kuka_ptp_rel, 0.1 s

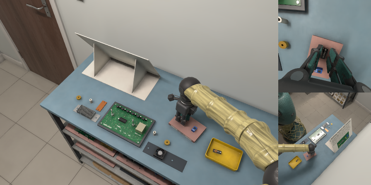R joints 135 48 34 103 -64 -67 -24, 731 -358 44, 0 0 -100, 86 -50 0, 24. Torso joints 522. Base. Camera 129 -306 997, 59 15 -79, 22 -98 -3

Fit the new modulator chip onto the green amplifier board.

PTP_REL {A1 -0.05, A2 -0.03, A3 -0.01, A4 -0.02, A5 0.00, A6 0.06, A7 0.00}
